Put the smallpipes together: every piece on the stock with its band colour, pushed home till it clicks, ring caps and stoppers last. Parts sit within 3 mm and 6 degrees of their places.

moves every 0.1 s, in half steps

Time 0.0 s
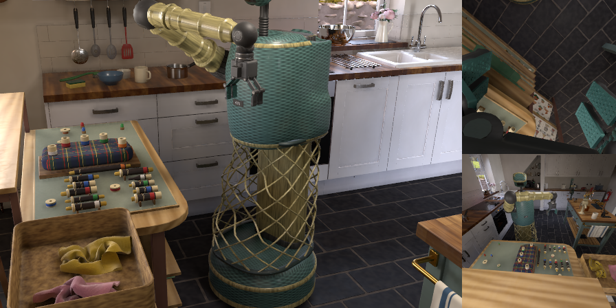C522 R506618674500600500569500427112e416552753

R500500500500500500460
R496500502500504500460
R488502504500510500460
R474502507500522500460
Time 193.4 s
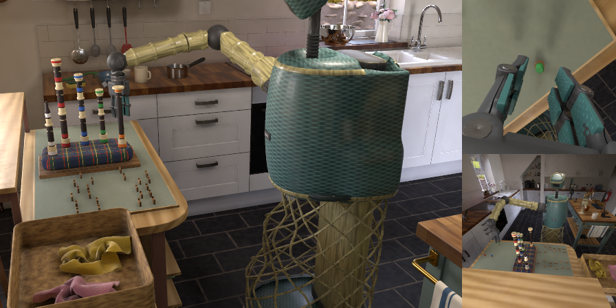C522 R373665795500600500567500575038e483586838

hold
R500500500
hold
hold
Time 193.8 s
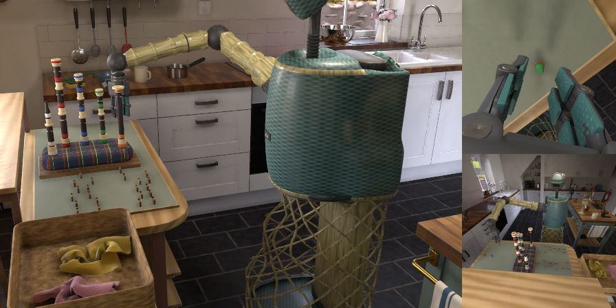C522 R373665795500600500567500575038e483586838

R502498497
hold
R502506497
R501524498
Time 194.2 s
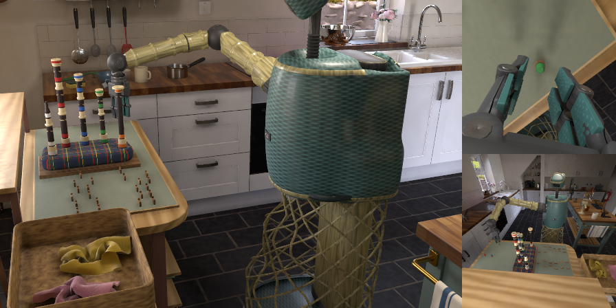C522 R373666795500600500567500575038e483586838

R502538501
R502546501
R501540498499498502500
R499528497
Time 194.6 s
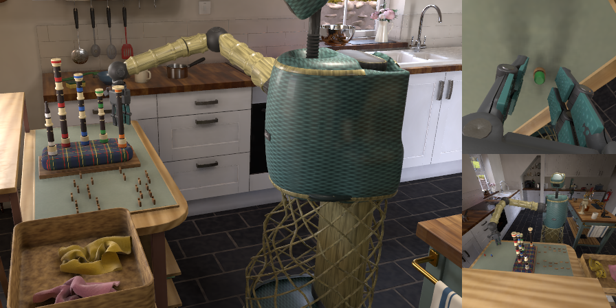C522 R373676795500600500566500575038e482589838

R501516498500500500500
hold
hold
hold
hold
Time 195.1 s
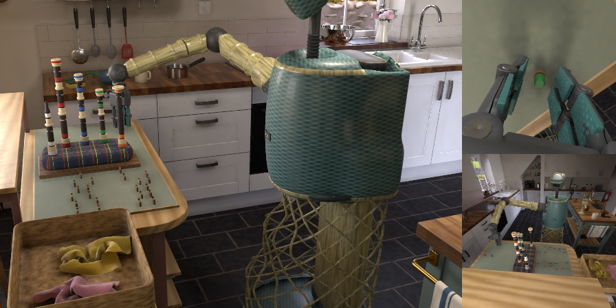C522 R373677795500600500566500575038e482589838

R501498498500500500461
hold
hold
hold
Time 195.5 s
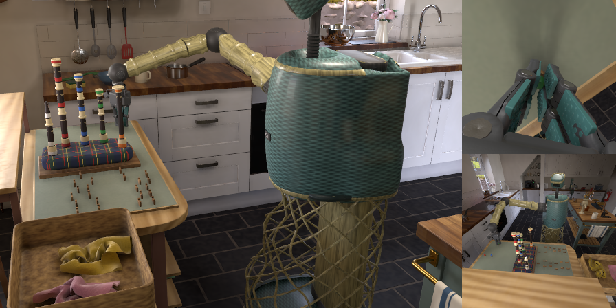C522 R373677795500600500566500575008e482589838

hold
hold
hold
hold
R501482498
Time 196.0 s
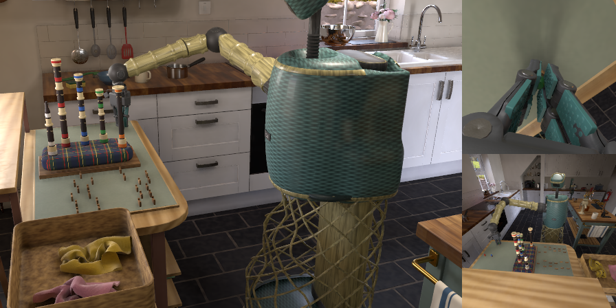C522 R373677795500600500566500575007e482589838

R501458496
R503426485500494500500
R504402469500488500500
R506394444501480498500
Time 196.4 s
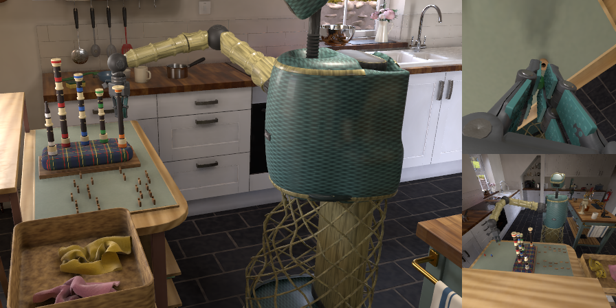C522 R374663792499600499563501578007e483585838

R507400423501472498500
R507404413501466498500
R508404412500466500500
R509408413500466500500
